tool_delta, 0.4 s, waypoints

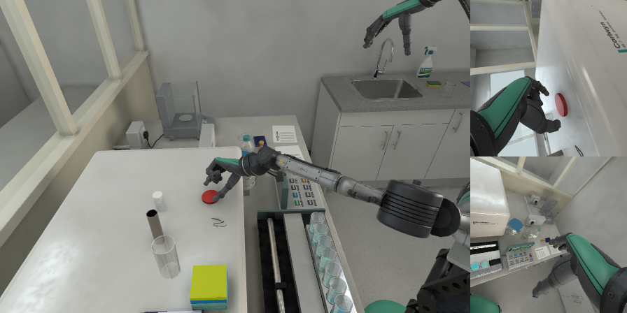R 428 263 871, 0 100 0, -71 0 70, 96, tips 15 -12 123, 21 106 124, 4 106 125, -13 107 122, -28 104 102. L -93 602 657, -70 64 -32, 42 0 -91, 41, tips 15 -9 125, 15 -85 125, 6 -44 74, -10 -40 66, -21 -39 60. Camera 1930, -2 59 81, 100 4 0

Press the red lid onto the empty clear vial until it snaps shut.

R499500500500500500500 L519499514500500500502t500501500i500499500m500500500r500500500l500500500
